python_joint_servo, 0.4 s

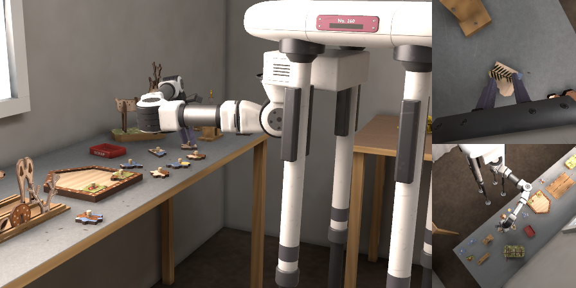R joints -26 86 85 92 83 78 33, 750 -259 879, -5 -34 -94, -99 13 0, 30. Torso joints 600. Base. Camera -463 1308 1385, 55 -79 -25, -82 -57 1
arm.servo_j([-0.460, 1.504, 1.485, 1.604, 1.444, 1.363, 0.574])
arm.gripper.move(0.030)
torso.move(0.600)
base.move(0.000, 0.000, 0.000)

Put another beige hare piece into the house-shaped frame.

arm.servo_j([-0.461, 1.502, 1.487, 1.605, 1.447, 1.361, 0.574])
arm.gripper.move(0.000)
